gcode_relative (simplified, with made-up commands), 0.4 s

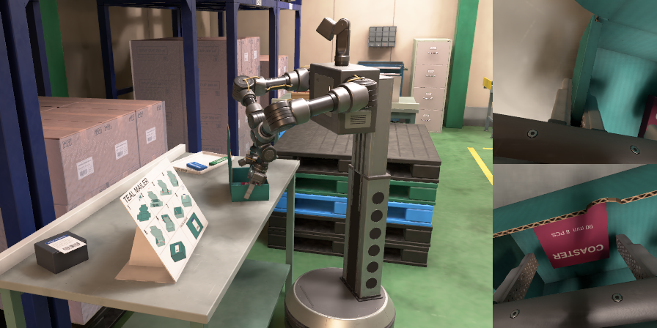R 458 -30 895, 21 -3 -98, 17 99 1, 101. L 512 118 878, 40 -6 -91, -14 -99 0, 9. Base. Camera 915 1908 1589, -21 -93 -30, -97 22 -1

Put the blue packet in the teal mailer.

T1 G91 G1 X-11.3 Y-54.3 Z50.8 A0.1 B0.6 C-3.3 S96.9
T2 G91 G1 X0.0 Y0.0 Z0.0 A0.0 B0.0 C0.0 S7.1
